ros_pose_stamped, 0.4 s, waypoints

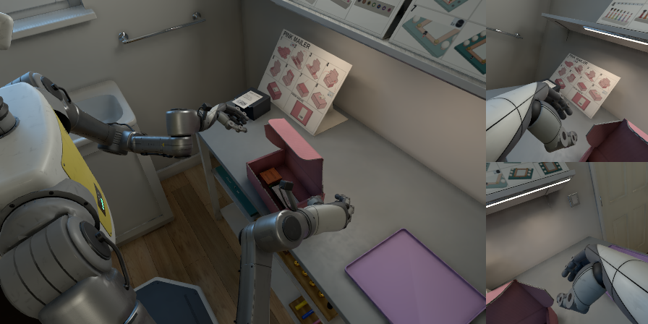R 613 -217 993, 54 61 -58, 75 -66 0, 32, tips 15 27 134, 25 75 135, 6 75 136, -11 75 131. L 597 177 991, 70 -43 -57, -53 -85 0, 32, tips 15 -26 134, 25 -74 135, 6 -75 135, -11 -76 132. Base. Camera 212 -545 1637, 32 63 -71, 86 -51 -7
right_pose: {position: {x: 0.6131, y: -0.2172, z: 0.9928}, orientation: {x: -0.810, y: -0.365, z: -0.420, w: 0.188}}
right_gripper: {position: 0.0322}
right_thumb: {thumb_x: 0.0146, thumb_y: 0.0266, thumb_z: 0.1339}
right_index: {index_x: 0.0245, index_y: 0.0750, index_z: 0.1354}
right_middle: {middle_x: 0.0064, middle_y: 0.0752, middle_z: 0.1355}
right_ring: {ring_x: -0.0112, ring_y: 0.0751, ring_z: 0.1312}
left_pose: {position: {x: 0.5972, y: 0.1772, z: 0.9911}, orientation: {x: 0.853, y: -0.244, z: 0.444, w: 0.125}}
left_gripper: {position: 0.0325}
left_thumb: {thumb_x: 0.0146, thumb_y: -0.0261, thumb_z: 0.1337}
left_index: {index_x: 0.0250, index_y: -0.0744, index_z: 0.1353}
left_middle: {middle_x: 0.0062, middle_y: -0.0751, middle_z: 0.1355}
left_ring: {ring_x: -0.0111, ring_y: -0.0757, ring_z: 0.1316}
base: {forward: 0.0000, left: 0.0000, turn_left: 0.000}

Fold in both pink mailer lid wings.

right_pose: {position: {x: 0.6164, y: -0.1869, z: 0.9957}, orientation: {x: -0.838, y: -0.271, z: -0.455, w: 0.130}}
right_gripper: {position: 0.0320}
right_thumb: {thumb_x: 0.0145, thumb_y: 0.0265, thumb_z: 0.1339}
right_index: {index_x: 0.0245, index_y: 0.0743, index_z: 0.1355}
right_middle: {middle_x: 0.0063, middle_y: 0.0753, middle_z: 0.1356}
right_ring: {ring_x: -0.0112, ring_y: 0.0757, ring_z: 0.1313}
left_pose: {position: {x: 0.6498, y: 0.1335, z: 0.9971}, orientation: {x: 0.830, y: -0.287, z: 0.456, w: 0.144}}
left_gripper: {position: 0.0328}
left_thumb: {thumb_x: 0.0144, thumb_y: -0.0254, thumb_z: 0.1338}
left_middle: {middle_x: 0.0062, middle_y: -0.0743, middle_z: 0.1354}
left_ring: {ring_x: -0.0110, ring_y: -0.0759, ring_z: 0.1318}
base: {forward: 0.0000, left: 0.0001, turn_left: 0.000}
